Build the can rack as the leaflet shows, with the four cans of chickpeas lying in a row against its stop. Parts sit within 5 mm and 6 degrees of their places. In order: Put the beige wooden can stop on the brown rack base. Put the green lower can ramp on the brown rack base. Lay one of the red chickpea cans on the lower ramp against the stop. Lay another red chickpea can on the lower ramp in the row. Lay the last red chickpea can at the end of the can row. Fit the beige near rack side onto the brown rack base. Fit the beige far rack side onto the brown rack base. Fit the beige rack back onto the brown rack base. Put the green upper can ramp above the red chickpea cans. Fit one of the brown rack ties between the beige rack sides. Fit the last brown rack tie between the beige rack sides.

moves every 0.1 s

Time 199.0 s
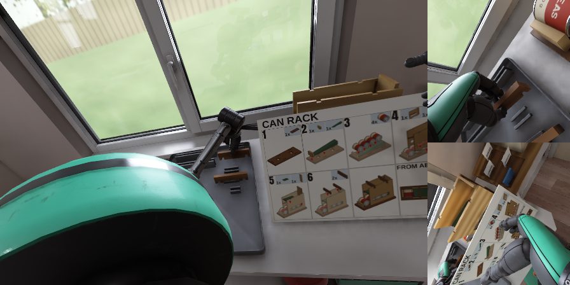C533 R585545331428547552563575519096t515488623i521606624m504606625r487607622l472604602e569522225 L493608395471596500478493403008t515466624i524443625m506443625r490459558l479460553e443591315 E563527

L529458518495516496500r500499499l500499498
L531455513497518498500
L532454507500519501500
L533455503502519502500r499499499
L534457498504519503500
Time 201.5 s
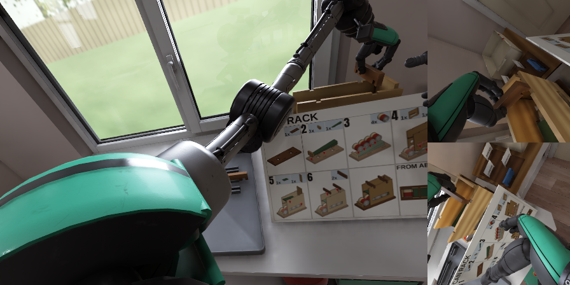C533 R585545331428547552563575519096t515488623i521606624m504606625r487607622l472604602e568522225 L601556386507593536402500519008t515466624i524443625m506443625r490457556l478459551e513540328 E563527

L504511499
L501506499
hold
L500500500
hold
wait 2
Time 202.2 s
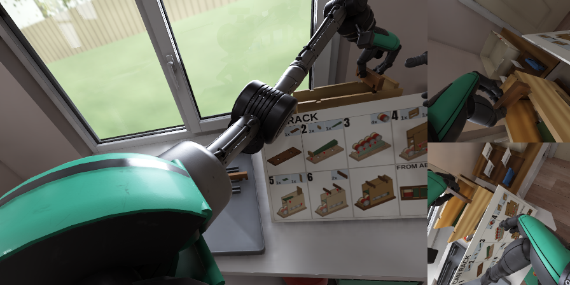C533 R585545331428547552563575519096t515488623i521606624m504606625r487607622l472604602e568522225 L602559386507593537402500520008t515466624i524443625m506443625r490457556l478459551e514541328 E563527

L500501500499501500500
L500503500497502499500
L501504500497502498500
L500503500497501499500
L500504500
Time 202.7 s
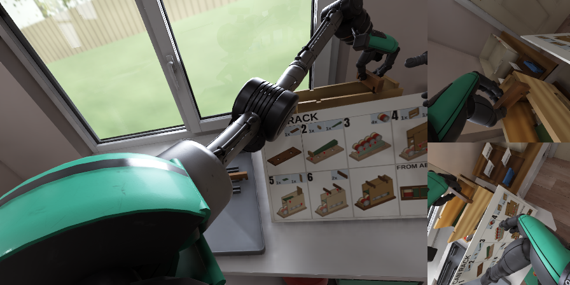C533 R585545331428547552563575519096t515488623i521606624m504606625r487607622l472604602e568522224 L602561386509594533403502522008t515466624i524443625m506443625r490457556l478459551e514539327 E563527

L500504500
L500506500
L499505500
L499505500
L499505500t500490497i500503499m499506497
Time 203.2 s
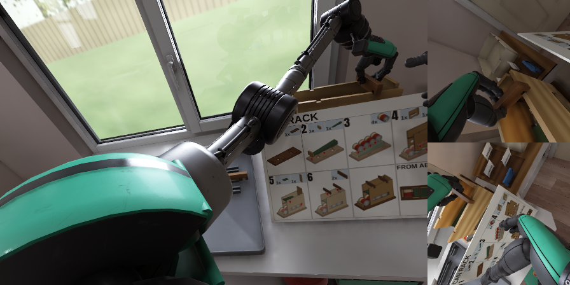C533 R585545331428547552563575519096t515488623i521606624m504606625r487607622l472604602e568522225 L602564386509594532402502522008t515466624i524443625m506443625r490457556l478459551e514541327 E563527

L500505500
L500505499
L500505499
L500506500500501500500
L500499500500500500500
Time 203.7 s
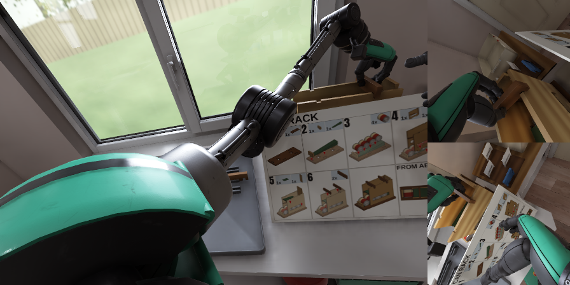C533 R585545331428547552563575519096t515488623i521606624m504606625r487607622l472604602e569522225 L603565386510594533403503523008t514466624i524443625m506444624r490457556l478459551e514543328 E563527

hold
hold
hold
hold
hold
